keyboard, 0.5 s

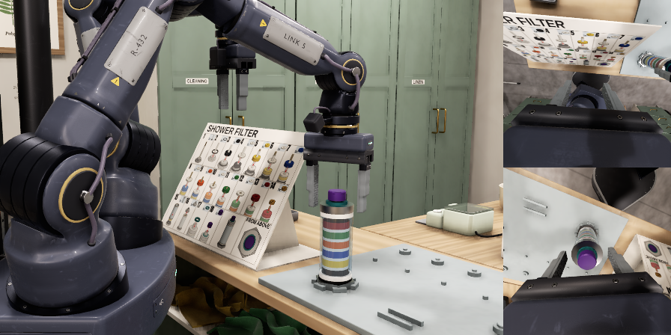R 148 203 957, 0 100 0, -86 0 51, 79. L -41 41 1191, 0 100 0, 57 0 -82, 59. Base. Camera 365, 0 15 99, 100 0 0

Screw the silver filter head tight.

R> a2 r64 s8
